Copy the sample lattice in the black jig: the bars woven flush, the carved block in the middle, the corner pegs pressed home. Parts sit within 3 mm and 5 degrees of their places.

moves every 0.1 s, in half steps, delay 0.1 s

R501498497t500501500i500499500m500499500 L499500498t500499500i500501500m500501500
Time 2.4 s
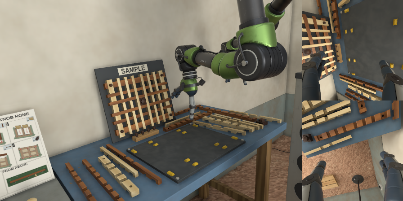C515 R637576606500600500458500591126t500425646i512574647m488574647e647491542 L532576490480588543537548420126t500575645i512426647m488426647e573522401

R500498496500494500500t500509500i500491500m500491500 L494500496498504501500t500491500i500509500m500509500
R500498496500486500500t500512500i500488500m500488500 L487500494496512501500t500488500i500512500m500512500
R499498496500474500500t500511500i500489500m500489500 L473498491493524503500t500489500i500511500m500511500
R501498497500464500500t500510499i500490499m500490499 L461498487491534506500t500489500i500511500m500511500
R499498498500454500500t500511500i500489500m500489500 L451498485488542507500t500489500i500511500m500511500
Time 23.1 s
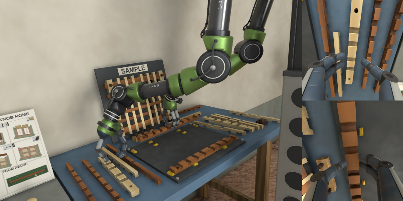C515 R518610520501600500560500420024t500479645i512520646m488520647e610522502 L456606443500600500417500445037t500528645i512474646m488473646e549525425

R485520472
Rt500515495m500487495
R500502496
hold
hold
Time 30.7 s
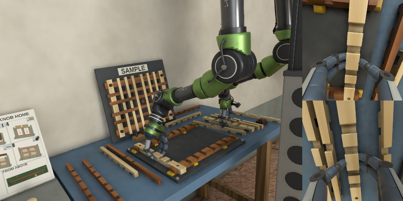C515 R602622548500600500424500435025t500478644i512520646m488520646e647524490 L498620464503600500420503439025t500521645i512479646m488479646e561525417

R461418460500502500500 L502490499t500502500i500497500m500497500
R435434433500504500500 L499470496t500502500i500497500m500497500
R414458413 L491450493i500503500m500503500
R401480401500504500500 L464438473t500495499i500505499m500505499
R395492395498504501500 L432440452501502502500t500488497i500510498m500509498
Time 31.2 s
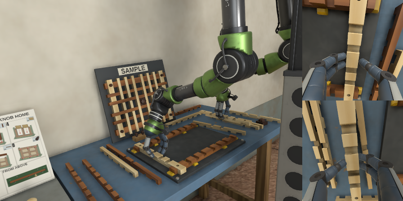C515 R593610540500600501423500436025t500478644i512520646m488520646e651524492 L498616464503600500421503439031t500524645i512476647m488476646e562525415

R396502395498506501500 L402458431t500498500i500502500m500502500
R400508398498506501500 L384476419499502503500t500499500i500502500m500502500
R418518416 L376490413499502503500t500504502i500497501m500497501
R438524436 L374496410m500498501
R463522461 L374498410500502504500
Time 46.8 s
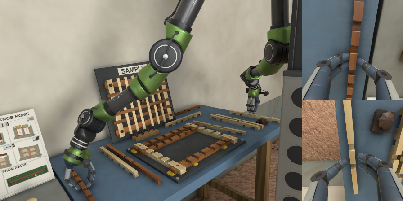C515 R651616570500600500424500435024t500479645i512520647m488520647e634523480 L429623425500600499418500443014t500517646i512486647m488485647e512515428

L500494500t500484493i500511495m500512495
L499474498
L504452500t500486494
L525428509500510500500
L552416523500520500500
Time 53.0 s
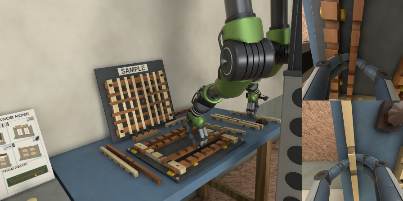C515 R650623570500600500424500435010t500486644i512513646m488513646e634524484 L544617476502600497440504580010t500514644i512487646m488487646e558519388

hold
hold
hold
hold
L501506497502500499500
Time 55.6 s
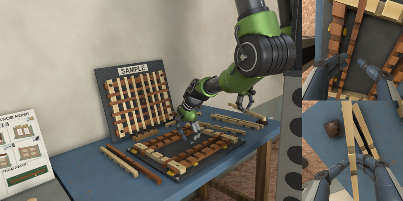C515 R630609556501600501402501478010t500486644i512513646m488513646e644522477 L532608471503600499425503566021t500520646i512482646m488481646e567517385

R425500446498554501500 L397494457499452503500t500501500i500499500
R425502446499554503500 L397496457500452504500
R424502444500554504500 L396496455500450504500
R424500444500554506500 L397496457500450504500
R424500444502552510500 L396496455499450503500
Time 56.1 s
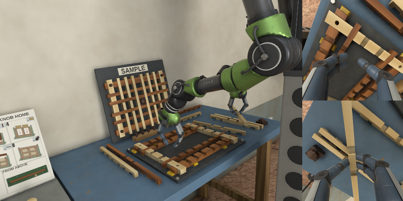C515 R615609546500600502401500514010t500486644i512513646m488513646e647523483 L512607463502600500408502538023t500521646i512480647m488480647e579518394

R427500445503552514500 L397496457499452503500
R427500445504552516500 L399496456499452503500
R427500445504552516500 L404494458499454503500
R428500447501552513500 L418496466499460503500
R429500446497554510500 L435496472497468503500
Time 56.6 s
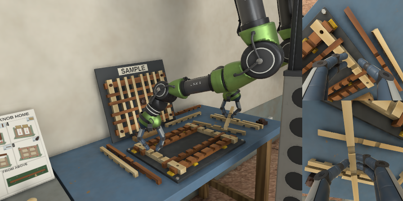C515 R601609536493600507412491547010t500486644i512513646m488513646e650523486 L493606455501600501400501507023t500521646i512480647m488480647e578522408

R428500449494554507500 L459498482
R428500449493554505500
R428500449492554501500
R428500447490554497500
R425500446490552495500
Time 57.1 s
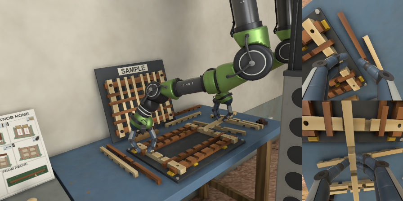C515 R586609526493600507435490575010t500486644i512513646m488513646e649524491 L486606452500600500400500496023t500521646i512480647m488480647e574523412

R422500444489552494500
R421500445489552494500t500513495i500487495m500486494
R421500445489554494500
R421500445490554497500
R422500443493556498500
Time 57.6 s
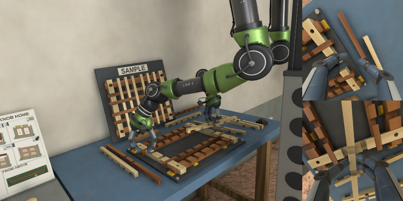C515 R571609516499600502465498594010t500486645i512513646m488513646e641525497 L485606452500600500400500496023t500521646i512480647m488480647e574523412

R422500443496556500500
R422498444498556501500
R422498444499554503500
R422498444499554503500
R422498444499554503500
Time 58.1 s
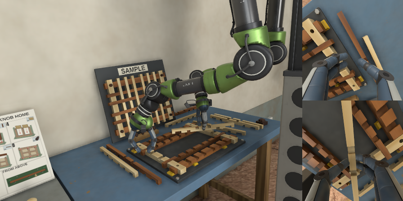C515 R556609505501600501500499600010t500485645i512513646m488513646e635526500 L485606452500600500400500496023t500521646i512480647m488480647e574523412

R422500444499556503500
R422500444499556503500
R424500444499556503500
R424498444499554503500
R425498446499554503500
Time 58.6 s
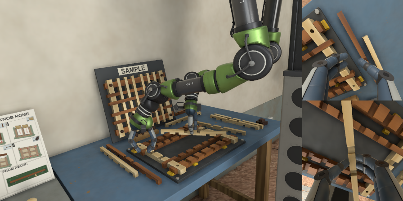C515 R541609494501600501537499593010t500485645i512513646m488513646e629525501 L485606452500600500400500496023t500521646i512480647m488480647e574523412

R425498446499554503500
R425498446499554503500
R425500446499554503500
R429502446499550503500
R441514454499542503500
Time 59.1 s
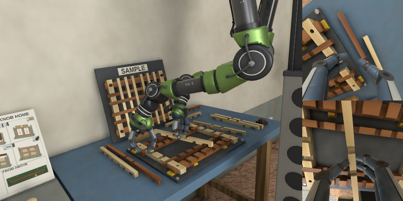C515 R526609484501600500568499574010t500485645i512513646m488513646e620524500 L485606452500600500400500496023t500521646i512480647m488480647e574523412

R456524466501532502500
R475524480
R489514489501510502500
hold
hold
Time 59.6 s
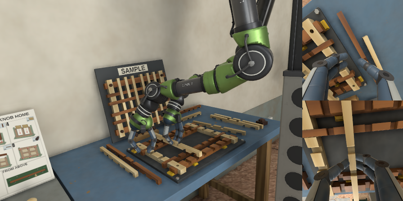C515 R518613479501600500580499560010t500485645i512513646m488513646e611522498 L485606452500600500400500496023t500521646i512480647m488480647e574523412

hold
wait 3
L504498500
R504498500
hold
hold
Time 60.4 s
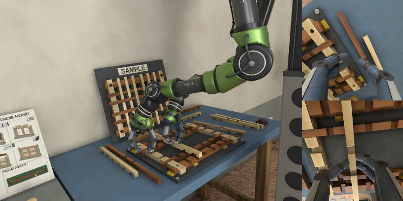C515 R518613479500600500580500560010t500485645i512513646m488513646e611522497 L486606452500600500400500496023t500521646i512480647m488480647e574523412

hold
hold
R500506500501498497500
R499512498505498496500
R499518498
R499520498
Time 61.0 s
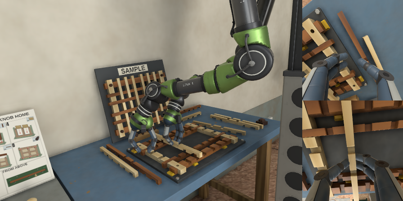C515 R518614479501600501579498561010t500485645i512513646m488513646e610522497 L486606452500600500400500496023t500521646i512480647m488480647e574523412

R502522499
R502522499
R503522501
R502520499500500500500
R502514499
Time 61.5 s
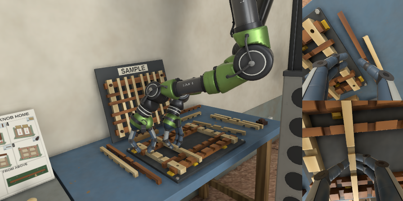C515 R518618479502600502579497561010t500485645i512513646m488513646e607521497 L486606452500600500400500496023t500521646i512480647m488480647e574523412

hold
hold
R504502500
hold
hold
R504504500
R504508499
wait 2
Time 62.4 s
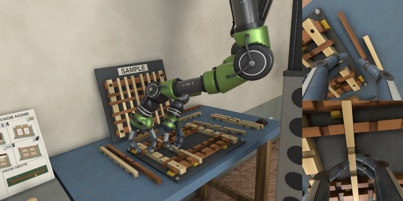C515 R518620479502600502579497561010t500486645i512513646m488513646e605521497 L486606452500600500400500496023t500521646i512480647m488480647e574523412

hold
hold
R504496500
R504484500
R504474500
R502468499
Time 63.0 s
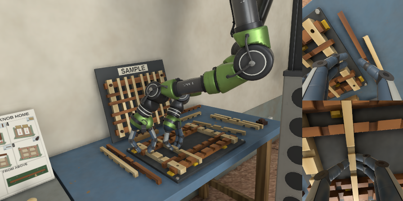C515 R518620479502600502579497561010t500485645i512513646m488513646e606521497 L486606452500600500400500496023t500521646i512480647m488480647e574523412

R502474499
hold
hold
hold
hold
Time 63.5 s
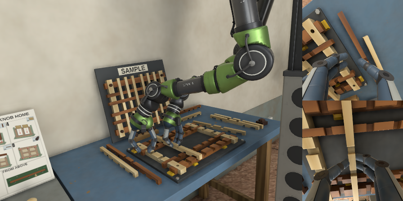C515 R518616479502600502579497561010t500485645i512513646m488513646e608522497 L486606452500600500400500496023t500521646i512480647m488480647e574523412

R503504501
R503510501
R503516501
R502516499
R502518499
R502516499
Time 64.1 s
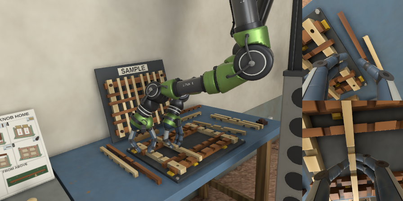C515 R518617479502600502579497561010t500485645i512513646m488513646e607521497 L486606452500600500400500496023t500521646i512480647m488480647e574523412

R502512499
hold
hold
hold
hold
R503490501
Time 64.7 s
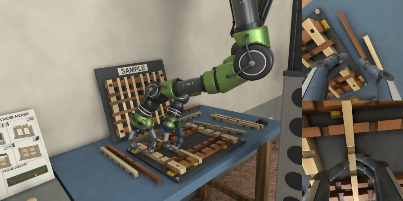C515 R518620479502600502579497561010t500485645i512513646m488513646e605521497 L486606452500600500400500496023t500521646i512480647m488480647e574523412

R503478501
R502470499
R502466499
R502474499
hold
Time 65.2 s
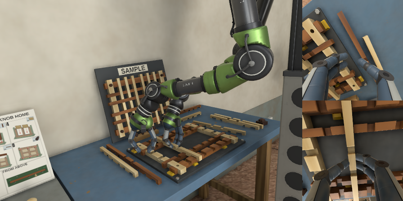C515 R518616479502600502579497561010t500485645i512513646m488513646e608522497 L486606452500600500400500496023t500521646i512480647m488480647e574523412

hold
hold
hold
R504506500
R504512499497500499500
R504518499
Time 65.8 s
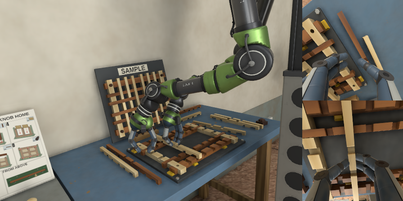C515 R518615479502600502579497561010t500485645i512513646m488513646e608522497 L486606452500600500400500496023t500521646i512480647m488480647e574523412

R504520499
R502522499
R502522499
hold
hold
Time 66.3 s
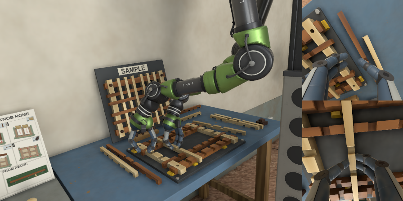C515 R518619479503600501579497561010t500485645i512513646m488513646e606521497 L486606452500600500400500496023t500521646i512480647m488480647e574523412

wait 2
Rt500510496i500490496m500490496
Rt500504499i500496499m500497499
Rt500499500i500501500m500501500
Rt500498500i500502500m500502500
Rt500497500i500503500m500503500
hold
Rt500498500i500502500
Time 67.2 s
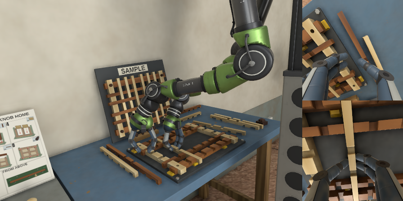C515 R518620479503600501579497561015t500483645i512515646m488515646e605521497 L486606452500600500400500496023t500521646i512480647m488480647e574523412

Rt500499500i500502500m500502500
Ri500502500m500502500
R502496499t500499500
R503490501
R503472501i500501500m500501500
R507452508t500498500i500502500m500502500 L503498501500498500500
R521440532 L504498511500490500500
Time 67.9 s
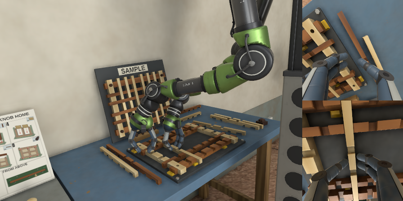C515 R518619479503600501579497561021t500480645i512518646m488518646e606521497 L486606452500600500400500496023t500521646i512480647m488480647e574523412

R536440565501502502500 L509498522500482500500
R552454595 L513498540500470500500
R563470613 L519500553500460500500
R567484622 L520500563501452502500
R569492626 L519500566501448502500
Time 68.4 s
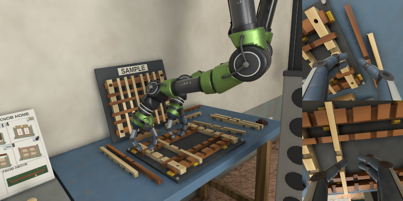C515 R525609491502600501580498560024t500479645i512520646m488520647e619524500 L487606457500600500402500482023t500521646i512480647m488480647e571524412

R569494626500500500500 L520498567500448500500
R570496625 L520498567500446500500
R570496625 L522498567500446500500
R570496625501498502500 L522500567500446500500
R569496626 L522500567500448500500
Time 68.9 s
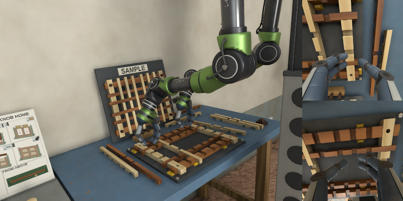C515 R538608516502600500580498560024t500479645i512520646m488520647e630525501 L491606470500600500414500449023t500521646i512480647m488480647e561525417

R570496625 L522500567499448498500
R569496626 L523498564499448498500
R569496626 L523498564499446498500
R569496628 L524498561502446499500
R569496628 L526500561500446500500
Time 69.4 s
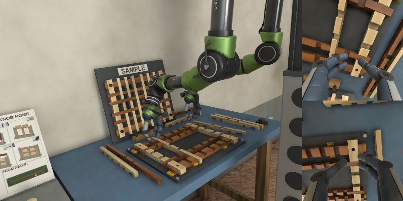C515 R551607538500600500579500561024t500479645i512520646m488520647e632526502 L495607482500600500435500424023t500521646i512480647m488480647e552525428

R571496627500500500500 L528500560500448500500
R569496626 L530500559499448498500
R568496624 L529498557501448497500
R564496619 L530498555501446497500
R555496601 L532498554500446500500
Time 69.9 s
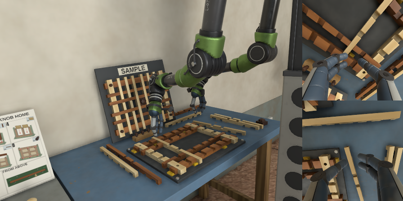C515 R564607563500600500579501561024t500479645i512520646m488520647e628525509 L500607494499600500466500406023t500521646i512480647m488480647e546523440

R544496579 L533500551500446500500
R530496548 L535500551500448500500
L536500548499448498500
R507498508 L538498547501448497500
L539498545501446497500
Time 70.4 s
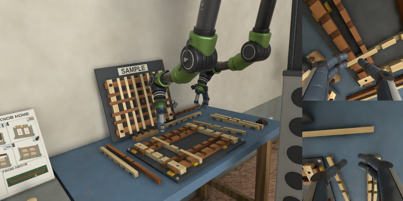C515 R574606580500600500579500561024t500479645i512520646m488520647e626523518 L507607506499600500506500400023t500521646i512480647m488480647e542520451

L541500544502446499500
L541500544500446500500
L544500541500448500500
L546498540499448498500
L549500537501448497500
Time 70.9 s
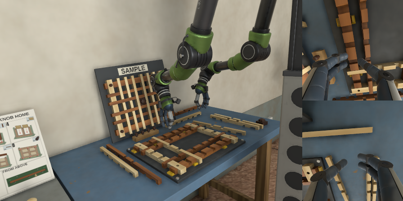C515 R574606581500600500579500561024t500479645i512520646m488520647e626523518 L515607515499600500541500409023t500521646i512480647m488480647e540517458

L549498537502446499500
L550500534502446499500
L553500531502446499500
L557500529501448497500
L558500527501448497500
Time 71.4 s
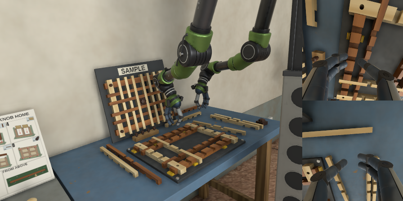C515 R574606581500600500579500561024t500479645i512520646m488520647e626523518 L525607523499600500571501429023t500521646i512480647m488480647e541516461

L560500526501446497500
L561500523500446500500
L564500522500446500500
L566500519502448499500
L569500516502448499500
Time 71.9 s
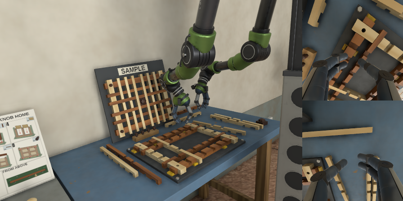C515 R574606581500600500579500561024t500479645i512520646m488520647e626523518 L537608528499600499591500459023t500521646i512480647m488480647e544517460

L570500513502448499500
L572498513502446499500
L573498512502446499500
L573500512501446497500
L573500512501446497500
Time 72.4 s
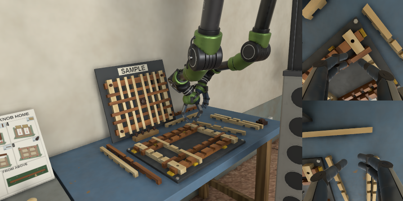C515 R574606581500600500579500561024t500479645i512520646m488520647e626523518 L550608531499600500600501494023t500521646i512480647m488480647e549520454

L573500512502448499500
L575500511502448499500
L575500509502448499500
L575500509502446499500
L573502512502446499500
